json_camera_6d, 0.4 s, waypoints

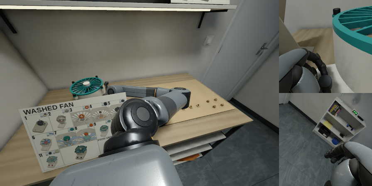R 439 376 -16, 0 77 64, 97 -15 19, 96, tips 17 -13 122, 29 106 123, 6 107 125, -18 107 121. L -295 105 642, -33 44 84, 76 -40 51, 12, tips 18 -26 108, 26 -65 109, 6 -45 65, -14 -43 57. Base. Head 76 40. Camera 547, 0 -77 -64
{"right": {"position": [0.439, 0.376, -0.016], "rotation": [-0.246, -0.617, 0.748, 0.969, -0.153, 0.193], "gripper": 0.096, "thumb": [0.017, -0.013, 0.122], "index": [0.029, 0.106, 0.123], "middle": [0.006, 0.107, 0.125], "ring": [-0.018, 0.107, 0.121]}, "left": {"position": [-0.295, 0.105, 0.642], "rotation": [-0.560, -0.804, 0.199, 0.759, -0.402, 0.512], "gripper": 0.012, "thumb": [0.018, -0.026, 0.108], "index": [0.026, -0.065, 0.109], "middle": [0.006, -0.045, 0.065], "ring": [-0.014, -0.043, 0.057]}, "base": [0.000, 0.000, 0.000], "head": [1.327, 0.691]}

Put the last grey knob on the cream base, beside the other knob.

{"right": {"position": [0.439, 0.376, -0.016], "rotation": [-0.246, -0.616, 0.748, 0.969, -0.153, 0.193], "gripper": 0.096, "thumb": [0.017, -0.013, 0.122], "index": [0.029, 0.106, 0.124], "middle": [0.006, 0.107, 0.125], "ring": [-0.018, 0.107, 0.121]}, "left": {"position": [-0.318, 0.124, 0.635], "rotation": [-0.560, -0.804, 0.199, 0.759, -0.401, 0.513], "gripper": 0.010, "thumb": [0.018, -0.028, 0.107], "index": [0.026, -0.063, 0.108], "middle": [0.006, -0.044, 0.067], "ring": [-0.014, -0.042, 0.059]}, "base": [0.000, 0.000, 0.000], "head": [1.327, 0.691]}
